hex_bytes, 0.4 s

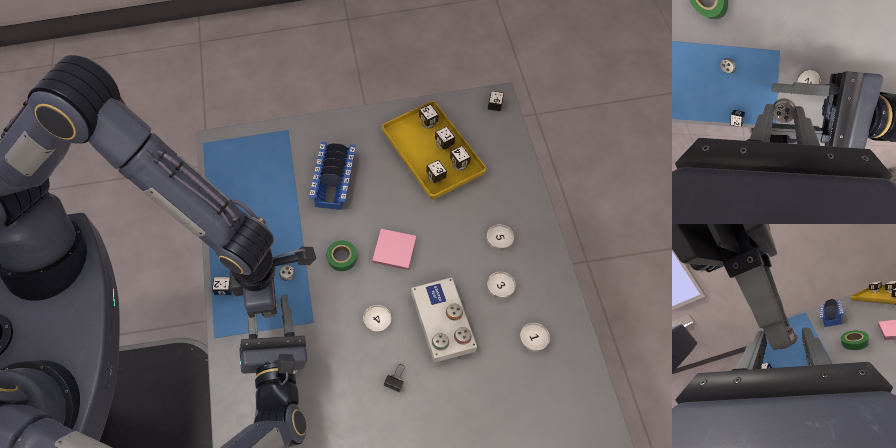R -206 1181 493, -13 0 99, 96 25 13, 48. L -204 1162 487, 0 100 0, 13 0 -99, 27. Base. Camera 1326, -6 87 48, 100 7 0

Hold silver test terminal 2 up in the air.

800800800800800800D71800800800800800800D58800800800
